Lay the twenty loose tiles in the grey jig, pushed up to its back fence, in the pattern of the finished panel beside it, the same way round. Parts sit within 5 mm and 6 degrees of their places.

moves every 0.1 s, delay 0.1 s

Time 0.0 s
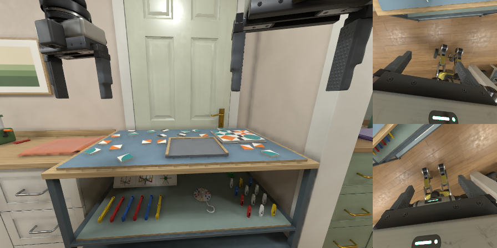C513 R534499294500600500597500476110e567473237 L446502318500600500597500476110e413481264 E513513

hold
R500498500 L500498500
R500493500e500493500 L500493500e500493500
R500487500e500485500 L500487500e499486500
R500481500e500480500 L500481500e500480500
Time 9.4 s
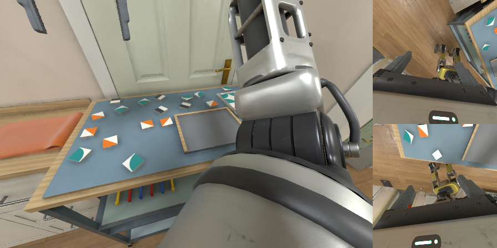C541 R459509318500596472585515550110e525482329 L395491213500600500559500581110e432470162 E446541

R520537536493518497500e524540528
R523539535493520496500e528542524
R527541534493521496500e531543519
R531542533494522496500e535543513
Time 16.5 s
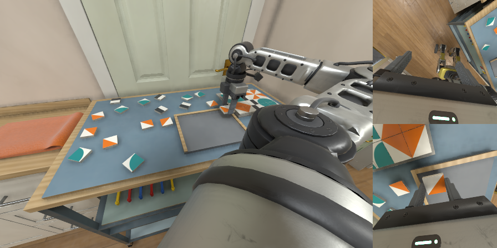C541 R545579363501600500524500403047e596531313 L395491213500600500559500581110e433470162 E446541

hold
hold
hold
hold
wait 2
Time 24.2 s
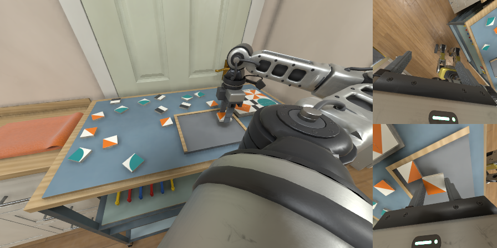C541 R542577348500600500512500401047e599532306 L395491213500600500559500581110e432470162 E446541

R511507500500495500505
R501505501
R500502500
hold
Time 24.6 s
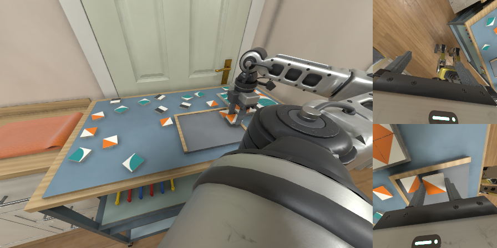C541 R549580348500600500523500403047e602532299 L395491213500600500559500581110e432470162 E446541

R500500500
hold
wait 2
R499506501500499499500
R498512501e500502503
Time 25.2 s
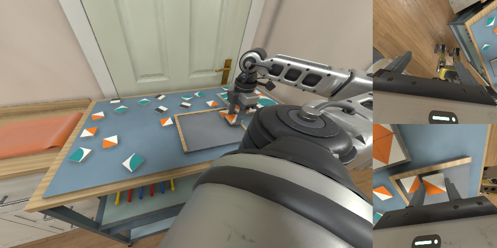C541 R549580348500600500523500403047e602532299 L395491213500600500559500581110e432470162 E446541

R498512502e500503502
R499509503e500502502
R500505508e499500505
R500502513e497502507
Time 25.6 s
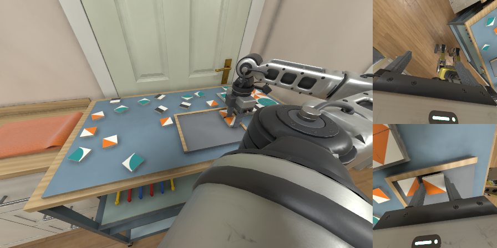C541 R549584349500600500524500403047e602532300 L395491213500600500559500581110e432470162 E446541

R500501510e498502506
R500501504500500500510e499499503
R500500500500500500505
R500500500
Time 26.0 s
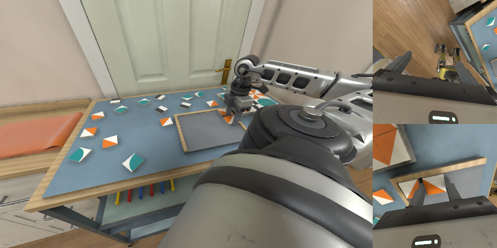C541 R549585353500600500524500403047e601533303 L395491213500600500559500581110e432470162 E446541

hold
R500498500
R500490500
R499482502500501500511
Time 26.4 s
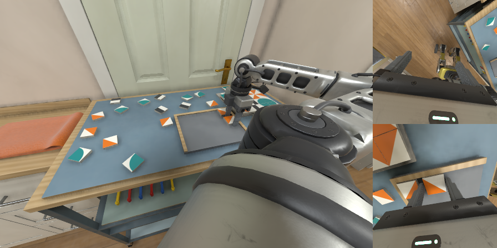C541 R549585353500600500524500403052e601533303 L395491213500600500559500581110e432470162 E446541

R495481512500506501500
R489485525500513502500
R483491540499520503500
R478496550500525504500e476501541
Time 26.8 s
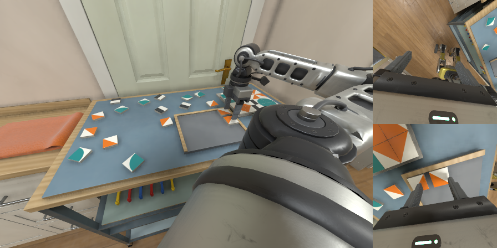C541 R546578358499600500515500401063e598532308 L395491213500600500559500581110e432470162 E446541

R476499555501527504500e472503540
R476500556501528505500
R476500555502528505500
R476500556503528504500
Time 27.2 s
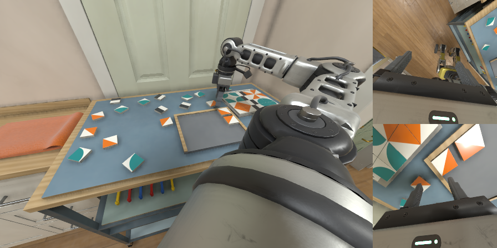C541 R537577381493600501476499403063e587532325 L395491213500600500559500581110e432470162 E446541

R476500556503528503500
R476502556503528503500
R478506552504526503500
R482511544504522503500
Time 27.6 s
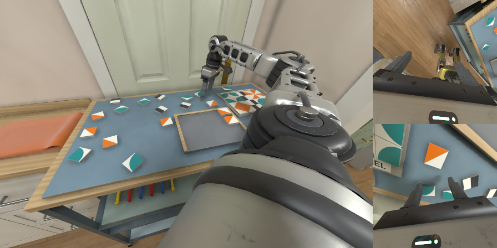C541 R526577405489599508438499421063e569532339 L395491213500600500559500581110e432470162 E446541

R490512526503514501500
R497511510
R501507502
hold
